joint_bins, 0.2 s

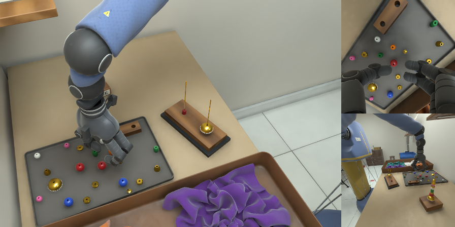R joints 101 25 -122 77 -66 16 -2, 913 -209 74, -1 0 -100, -81 59 1, 25, tips 0 -24 159, 15 23 160, -15 23 160. Torso joints 705. Base. Camera 807 324 820, -9 -66 -75, -99 13 1

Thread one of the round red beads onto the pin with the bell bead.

121 123 126 116 131 129 121 42 128 128 128 128 128 128 128 128 128 128 128 128 128
